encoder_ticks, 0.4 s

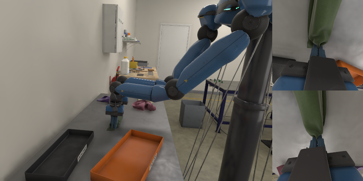R joints -1 25 71 0 -93 -87, 592 -203 25, 3 0 -100, 100 -2 3, 7. L joints -23 35 54 -1 -87 -68, 596 -2 26, 3 0 -100, -100 2 -3, 6. Torso joints 756. Base. Camera 442 892 469, 4 -97 -24, -100 -6 5
2033,2328,2853,2050,986,1055,7,1785,2441,2667,2042,1057,1272,6,756,0,0,2048

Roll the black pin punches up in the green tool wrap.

2032,2318,2852,2049,978,1056,4,1780,2431,2666,2044,1049,1276,5,756,0,0,2048
